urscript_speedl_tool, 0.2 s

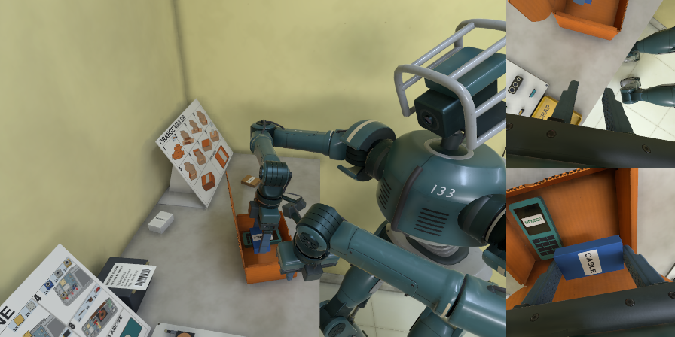R 7 638 658, -18 98 -3, 16 0 -99, 83. L 89 561 468, -6 94 34, 98 0 18, 35. Base. Camera 742, -1 53 85, 100 2 0

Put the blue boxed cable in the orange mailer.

speedl(in_tool([-0.022, 0.001, 0.049, 0.00, 0.00, 0.00]), a=5) # right
rq_move(78) # right
speedl(in_tool([0.000, 0.000, 0.000, 0.00, 0.00, 0.00]), a=5) # left
rq_move(175) # left
set_base([0.000, 0.000, 0.00])
